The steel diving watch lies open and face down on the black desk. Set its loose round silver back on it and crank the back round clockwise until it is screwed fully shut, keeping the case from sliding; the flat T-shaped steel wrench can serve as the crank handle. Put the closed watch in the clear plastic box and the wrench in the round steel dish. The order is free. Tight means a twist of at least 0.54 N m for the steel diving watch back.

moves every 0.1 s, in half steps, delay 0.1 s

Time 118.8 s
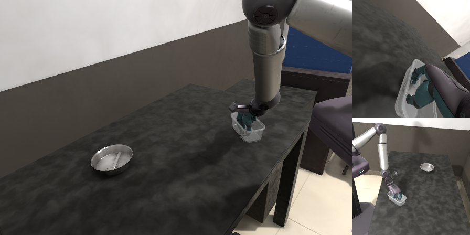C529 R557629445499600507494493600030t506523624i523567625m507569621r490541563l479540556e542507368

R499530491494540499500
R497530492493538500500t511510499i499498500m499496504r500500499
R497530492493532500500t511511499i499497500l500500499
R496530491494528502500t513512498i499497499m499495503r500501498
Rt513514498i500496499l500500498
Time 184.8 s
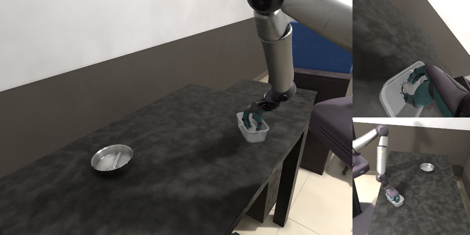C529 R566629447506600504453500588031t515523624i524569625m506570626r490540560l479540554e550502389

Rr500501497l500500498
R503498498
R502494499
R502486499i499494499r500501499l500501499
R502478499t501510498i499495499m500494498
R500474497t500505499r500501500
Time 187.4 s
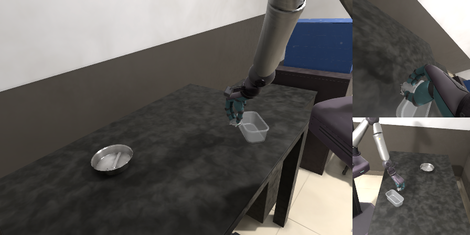C529 R542611438505600502463500593021t516530624i524565625m506567625r490543556l478542551e555486363

R420502466499518506500
R421506465498518504500
R422508467498518504500
R424518468498518504500
R428528470500516503500
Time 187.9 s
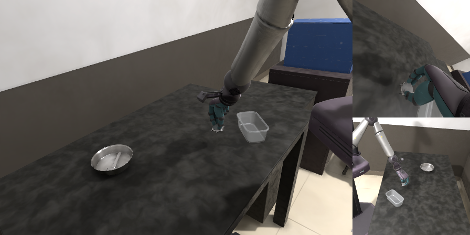C529 R524612431502600501476499597021t516529624i524564625m506567625r490543556l478542551e550494349

R440544474500514503500
R453558479500512503500e468568479
R474564487500510503500
R488562494
R499550498t500505498i500500499m500495498
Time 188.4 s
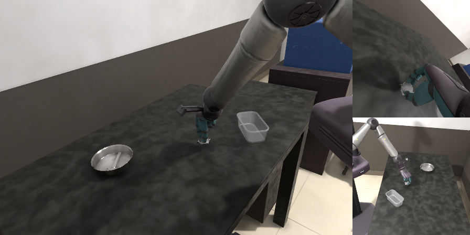C529 R512625426500600500486500599021t516529624i524564625m506567625r490543556l478542551e544508345

R500536500
R503520500
hold
R502506499t500507498i500499500
Rt500509498m500494498
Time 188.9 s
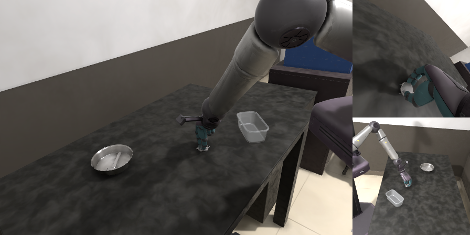C529 R512629426500600500487500599022t516529623i523564624m506567625r490543556l478542551e542511345

Rt501510498i499498500
hold
R502504499t500504499i500502501m500498499r500499502l500499501
R502500499t500493501i500510501m500507500r500499504l501498505
Rt499485501i501515501m500513500r500498508l501497506
R502500499500500500500t500483501i501516501m500513501l501498507
Rt500483500i500508500
R503498498t500487500r500500502l500500502
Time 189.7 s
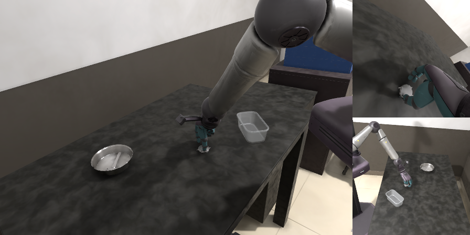C529 R512629426500600500487500599051t515514624i524580625m506580626r490540564l479539559e542511345

Rt500490500r500500502l500500501
R502498499
Rt500497500
Rt500500501
Rt500502501
Rt500503501
R502492499t500504500
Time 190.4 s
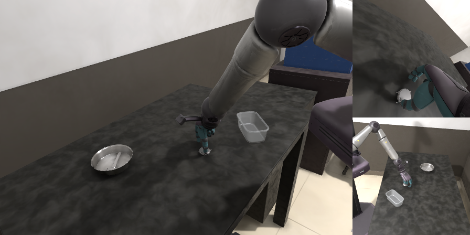C529 R512629426500600500487500599057t515508625i523580625m506581626r490540566l479539559e542511345

R503486500t500504500
R503474500t500504500
R503464500
R502460499
R503464500
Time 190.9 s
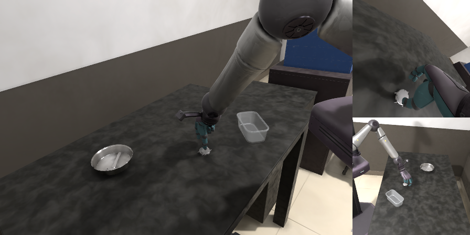C529 R512623426500600500487500599053t515513625i523580625m506581626r490540566l479539559e544506344

R503476500
hold
hold
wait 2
Rt500498500i499504501m499495498
Rt500490501i497512502m499479488
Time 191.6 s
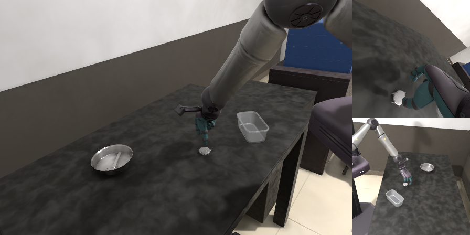C529 R512620426500600500487500599053t515513625i523581625m506580625r490540566l479539559e545504344

Rt500481500i494520500m499466468
Rt500479498i494520498m500470460
Rt500485497i495513497m501484466
hold
Rm501498493
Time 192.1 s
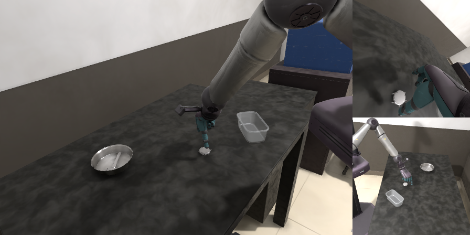C529 R512620426500600500487500599070t515489623i516605624m506543580r490540566l479539559e545504344

Rm500500495
R499496498t500510502i499495502
R490480497500496500500t500516500i499488501m500501497
R477462495500488500500t500516498
R450454489501476502500t500511493i500487496
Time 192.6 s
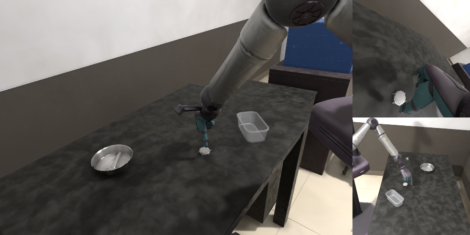C529 R511617426500600500484500599051t515503624i515595625m506543574r490540566l479539559e546502344

R424456483503466500500t501511486i500487488
R394466475504452502500t501510485i501486483
R373474470506440501500t501512489i501490487
R361484466506430501500t501512495i502490494
R358490466507424500500i501490498
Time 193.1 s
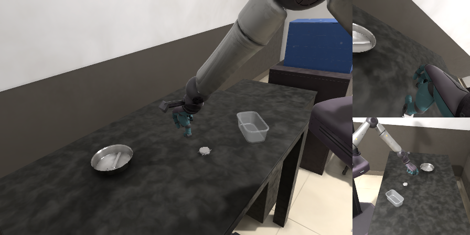C529 R487611421499600503449497586025t516520607i516575608m506544574r490540566l479539559e547498351

R355496465507420500500t501506498i501496498m500500499r500500499l500500499
R355498465507418500500t500499500i500496500m499500500r499500500l501500500
R355500465507420500500t500498500m499500500
R356500467507422500500t500500501i500498501m500500501r500500501l500500501
R363502470507432500500t500506498i501493497m501500499r500500499l500500499
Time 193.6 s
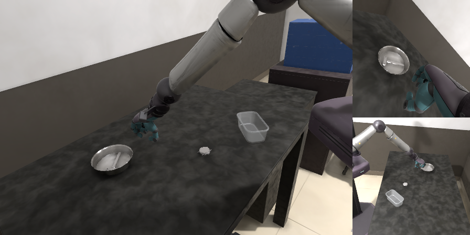C529 R452611412498600508407495536017t517524607i517568608m506543574r490540566l479539560e545503376

R374504474506442501500t501515495i502486493m501500497r500500497l500500498
R393510478503456500500t500501500i500501500m500500501r500500501l501500500
R414520482503466500500m500500501r500500501l500500501
R443532489501478502500r500500502
R471540494501488502500
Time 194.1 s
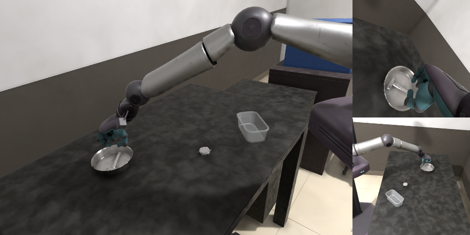C529 R431615409496599511400495507014t517527606i517568607m506543574r490540566l478539559e542528391

R490530497
R499514496500498500500t500499500
hold
hold
hold
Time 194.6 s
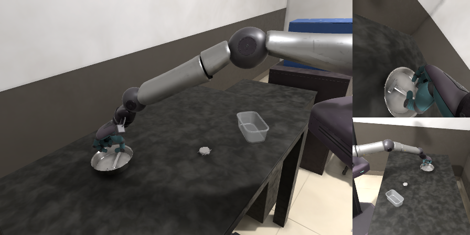C529 R430618409496599511400495506015t517526606i517568607m506543574r490540566l478539560e541534391

hold
hold
hold
R502498496
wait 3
R504510499
R506524501
R506540501
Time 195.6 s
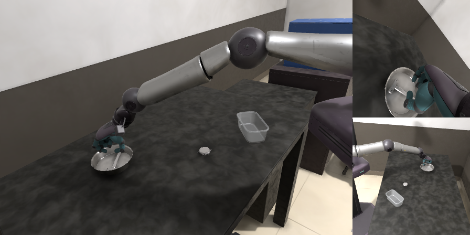C529 R430619409496599511400495506015t517526606i517568607m506543574r490540566l478539560e541535391

R504548499501502502500
R502548499
R503546498
R503536498
R503526498
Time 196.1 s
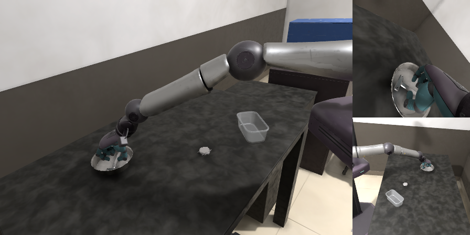C529 R430631409496599511400495507015t517526606i517568607m506543574r490540566l478539560e540544390

R503514498
hold
hold
Rt501504501i501495501
hold
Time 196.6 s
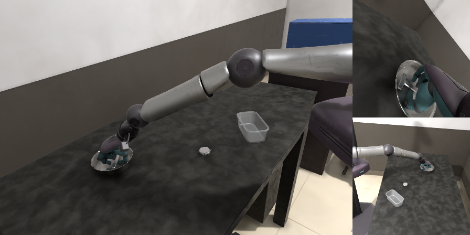C529 R430632409495599511400495507012t517527606i518566608m506543574r490540566l478539560e540546390

hold
Rt500503500i500495500
Ri500495500
Rt500502500i500495500
Rt500503500i500495500
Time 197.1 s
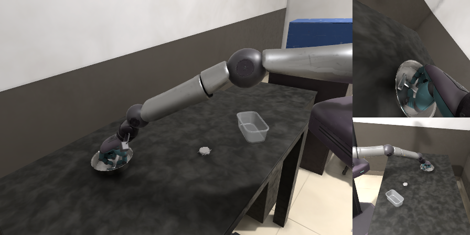C529 R430632409495599511400494507004t517532606i518559608m507543574r490540566l478539560e540546390

Ri501495500
Rt500504500i500495500
Rt500501499i500499499
Rt501503498i501497498m500500497r500500497l501501498
Ri501496497
R504500499t501504498i501494498m500500497r500500497l501501497
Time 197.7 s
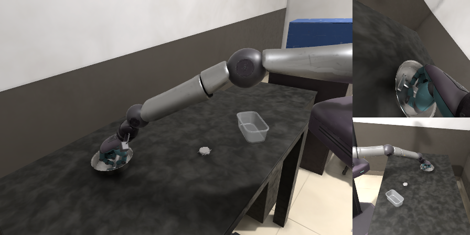C529 R430632409495599511400494507002t517533606i519557608m507543572r490540565l479539559e540546390

R503492498m500500497r500500497
R503482498m500500497r500500497l500500498
R504472499m500500497r500500497l500500498
R504464499
R504460499t500504498m500500497r500501497l500501498
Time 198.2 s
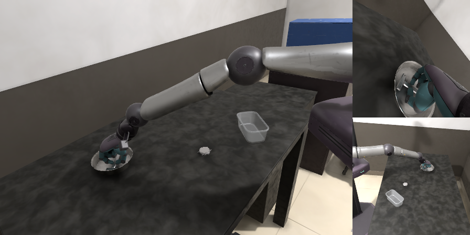C529 R430629409495599511400495507002t518533607i518557609m507544568r490540560l479540555e540542390

R503460498
R502468499
Rm500501497r500501498l500501498
hold
hold
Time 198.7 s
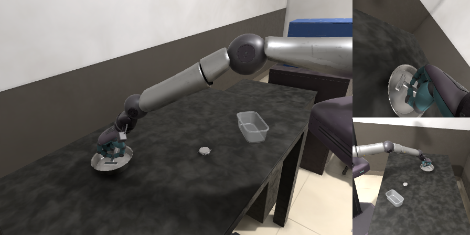C529 R430623409495599511400495507002t518533607i518557609m507544564r490542557l478541552e540537391

R504480499m500501499r500501499l500500499
R511466502
R534464513498502501500
R563476527497502500500
R588486538497504500500
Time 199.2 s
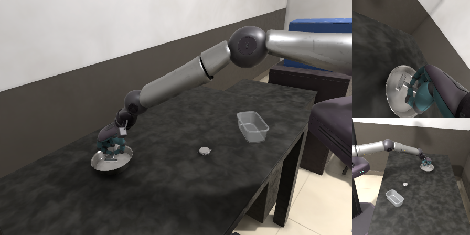C529 R433619410495599511400494507003t518533607i518557609m507545562r490543556l478542551e543527394

R603492545498504497500
R610494547498504497500
R611496549498506497500
R612498551496506498500
R612498548496506498500
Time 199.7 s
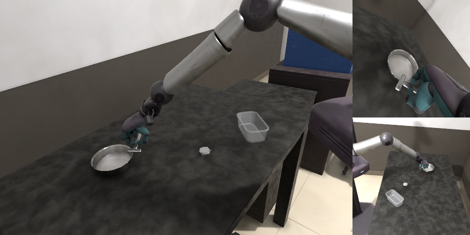C529 R455618420497600509401496511003t518533607i518557609m507545562r490543556l478542551e553509403

R612500548497506495500
R611502549497506495500
R610510547498506497500
R607520547496506498500
R595538541
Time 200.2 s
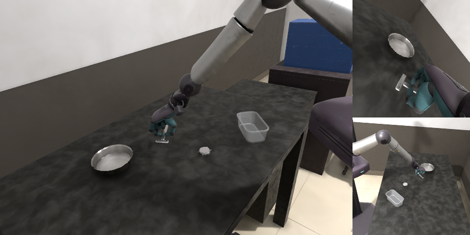C529 R482620432499600506401498516003t518533607i518557609m507545562r490543556l478542551e566501414

R576552534498504497500
R549562521
R527562510499502498500
R511554502
R504540499500502500500
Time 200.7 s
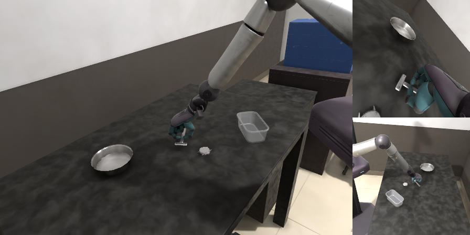C529 R493631437501600505402500518003t518533607i518557609m507545562r490543556l478542551e569508421

R502522499
hold
hold
hold
R503500498t500502499i501497498
R503498498t500500501i500499500
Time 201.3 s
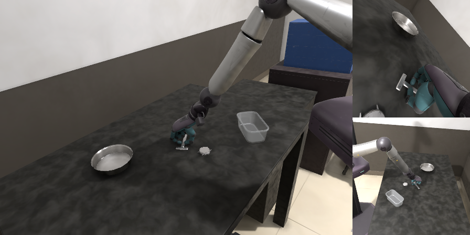C529 R493635437501600505402500519003t518533607i519557609m507545562r490543556l478542551e568510421

R502496499t500498500i500502500
Rt500495501i499504500
Rt499490500i498513499m500499503r500499502l500499501
Rt500493500i499510499m500499506r500499504l500500503
Rt499497499l500499503
Ri500501500m500500506r500499506l501498506
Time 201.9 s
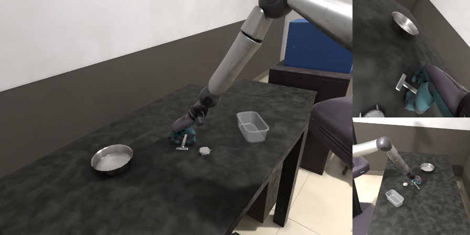C529 R493635437501600505402500519017t517525607i517568608m507544568r490541559l478541554e568509421

Rm500500506
Rt500501500m500499505r500499505l500500503
Rr500500502l500500502
Rr500500502
hold
Rl501500501
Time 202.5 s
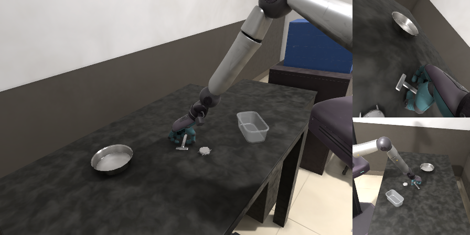C529 R493635437501600505402500519015t517526607i517568608m507543574r490540566l479539560e568509421

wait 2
R503494505
R505492514
R510492527494502502500
R512496538490504503500
R515500546
